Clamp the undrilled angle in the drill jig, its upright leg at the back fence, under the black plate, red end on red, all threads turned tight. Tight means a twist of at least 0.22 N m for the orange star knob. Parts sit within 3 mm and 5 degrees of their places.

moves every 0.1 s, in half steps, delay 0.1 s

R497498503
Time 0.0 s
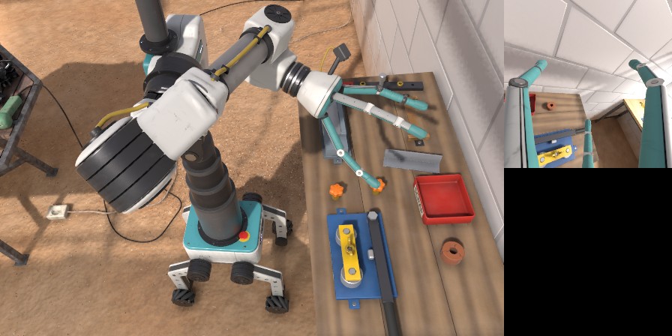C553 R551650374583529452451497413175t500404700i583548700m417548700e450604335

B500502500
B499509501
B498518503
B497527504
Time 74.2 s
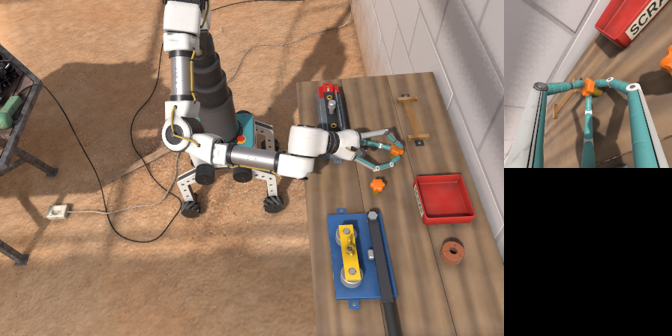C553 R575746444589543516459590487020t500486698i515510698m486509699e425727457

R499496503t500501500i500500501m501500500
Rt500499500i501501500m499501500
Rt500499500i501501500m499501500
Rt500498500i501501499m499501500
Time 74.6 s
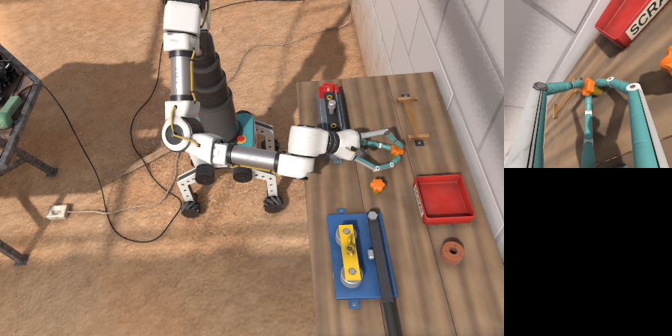C553 R575746444589543516459590487024t500484698i517511699m485510699e425727456

Rt500498500i502501500m498501500
Rt500489500i508504500m491505500
Rt500485501i512506500m488506500
R496494502i510505500
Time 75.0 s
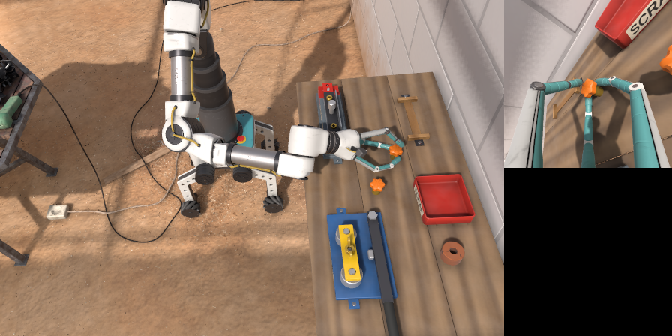C553 R575746444589543516459590487042t500473699i524515699m477515699e425727456

Ri505502500
Rt500498500
Rm499500500
R494492501
R485482500
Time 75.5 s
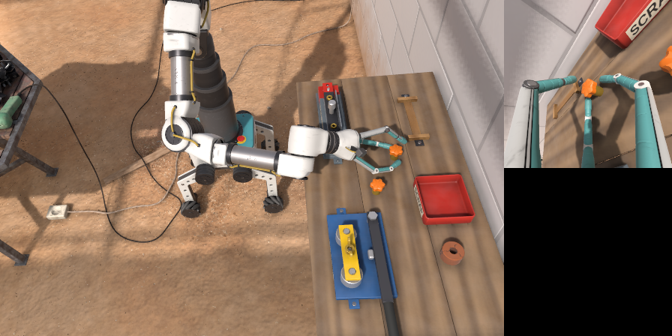C553 R575745444589543516459590487054t500467699i529517699m472517699e425727456

R472468497499498503500
R464454494499496507500
R466446493496486520500
R479448497492474535500
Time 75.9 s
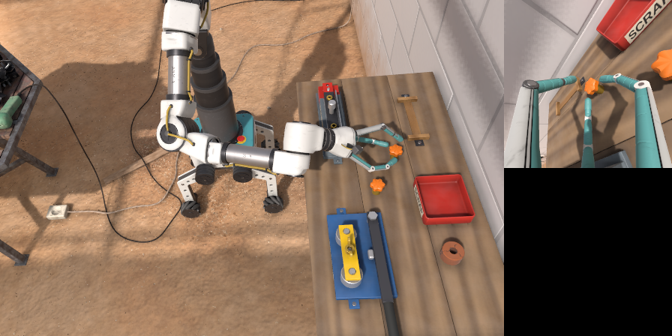C553 R570740443587546518456589486054t500467699i529517699m471517699e422722453

R495450498486464551500
R506456499479458560500
R511460499477460556500
R507468497479468545500
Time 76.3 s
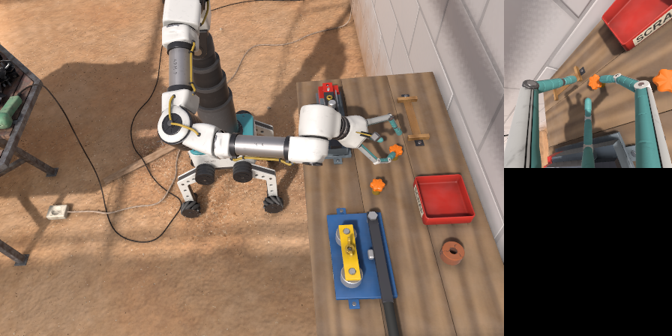C553 R569735444564571529438570466054t500467699i529517699m471517699e435697438

R503476497483478534500
R501482497486482526500e565448492
R502484499487484524500e568486504
R505486502487482524500
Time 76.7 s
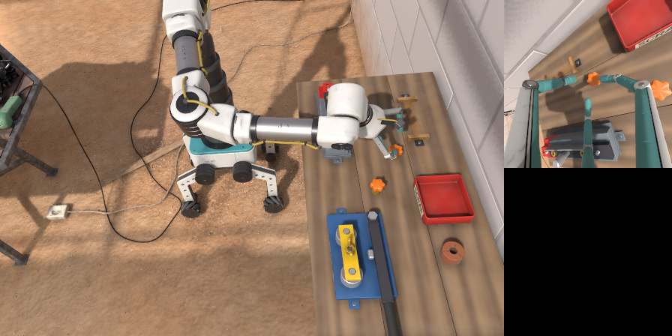C553 R569733443548583529432556453054t500467699i529517699m471517699e444684435

R511486504483480525500
R516484506479476527500
R518482510476474529500
R522480510471472533500
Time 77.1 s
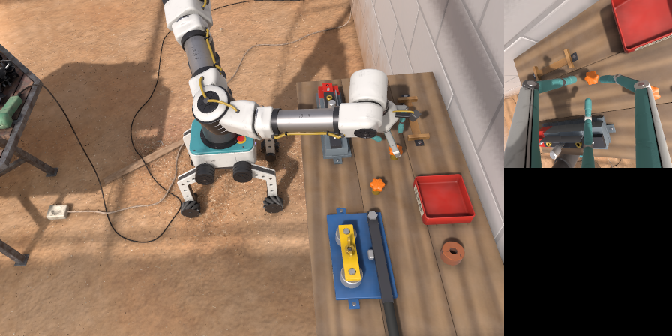C553 R570732443530592524432538438054t500467699i529517699m471517699e462686439

R526478513464468536500
R527482512462466537500
R526488513464468532500
R518496510471476524500
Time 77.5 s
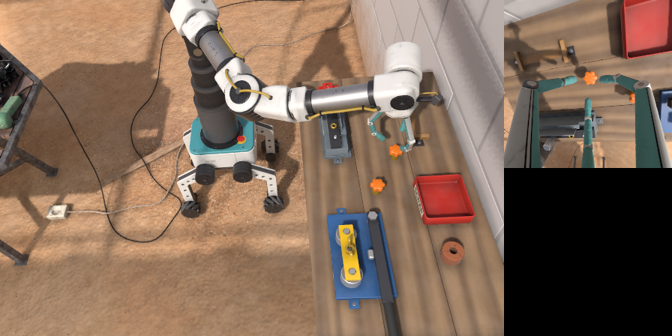C553 R573731443510599511438514423054t500467699i529517699m471517699e477684445

R510506507481486515500
R502508504
R499508503
hold
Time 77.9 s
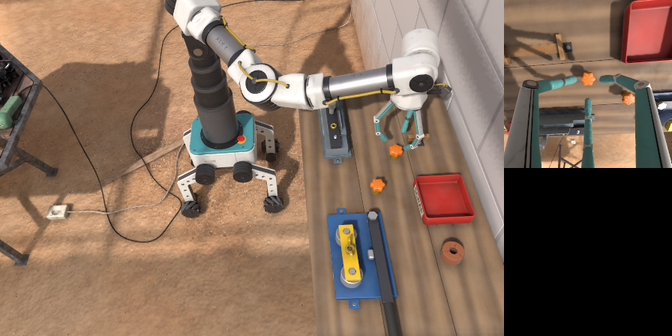C553 R574732444500600501444500417054t500467699i529517699m471517699e487682450

hold
hold
hold
R498512501
R501528502
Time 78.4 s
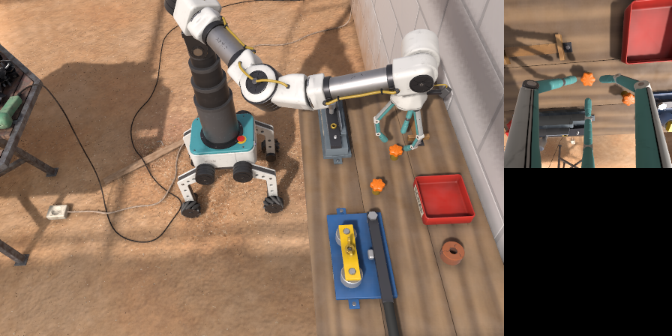C553 R574733444500600500445500417054t500467699i529517699m471517699e487682450

R501546502498502501500
R501554502t500502500i498499500m502499500
R499548503t500508500i493496500m507496500
R499538503499502498500t500511500i490494500m510494500
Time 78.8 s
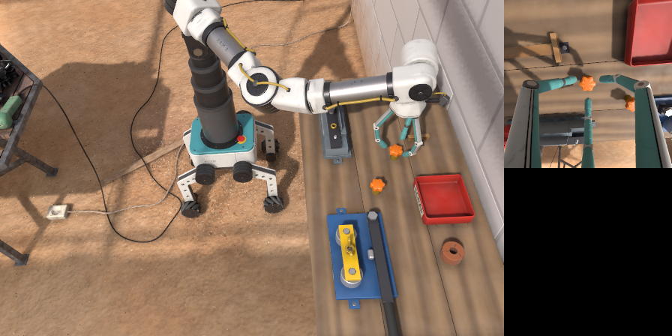C553 R575741443500600500444499417049t500470699i527515699m473516699e486685451

Rt500511500i490494500m510494500
Rt500505500i495497500m504497500
Rt500507498i491495497m510494497
R496500502t500518493i477487490m524485490
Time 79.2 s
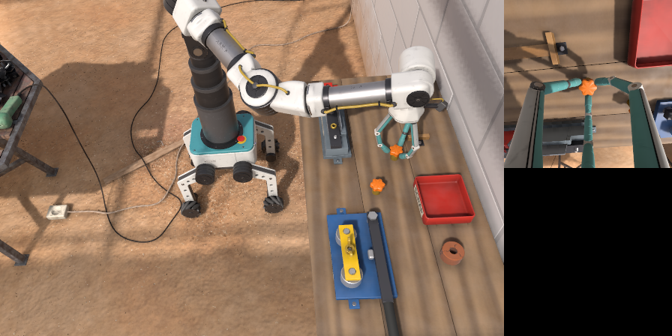C553 R575744443500600499443500418033t500478700i519511699m480512700e486686451

Rt500529488i465480483m537478482
Ri465480483m537477481
Rt500524491i470483486m533478484
Rt500519494i473486489m529479487
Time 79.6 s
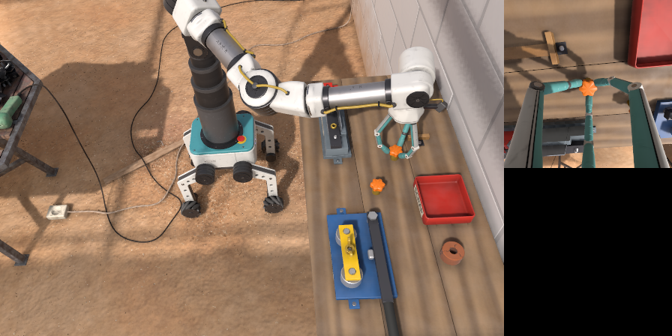C553 R575744443500600500443500418029t500480697i517510698m482513699e486686451

hold
hold
R497488503
R497478503
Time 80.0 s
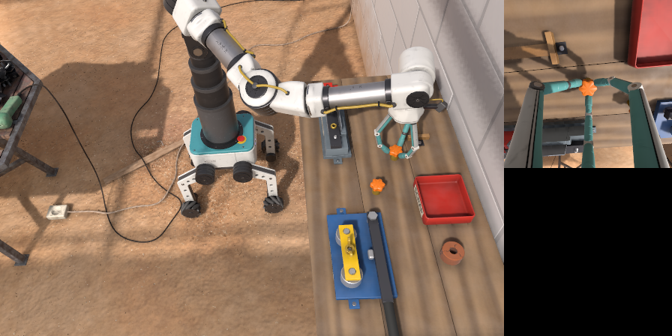C553 R574744443500600500443500418029t500480698i517510698m481512699e486686451

R499462503
R499450503
R499444503500500500500
R497446503t500524491i469485486m533477483
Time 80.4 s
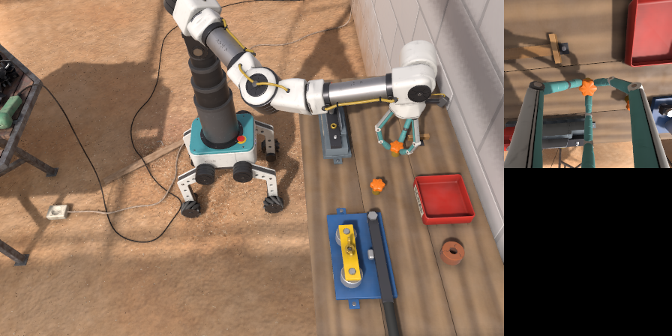C553 R575738443500600500443500418029t500480698i517510698m481512699e486684451

R496456502t500527490i465482484m537474481
R496466502t500530488i461480481m541472477
hold
Ri462480481
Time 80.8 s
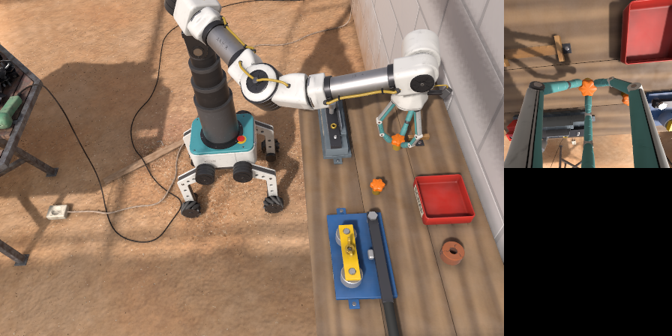C553 R575732443500600500443500418028t500480698i516510698m481512699e487682451

R497494503
hold
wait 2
R495482502500496500500
R489468505500488500500
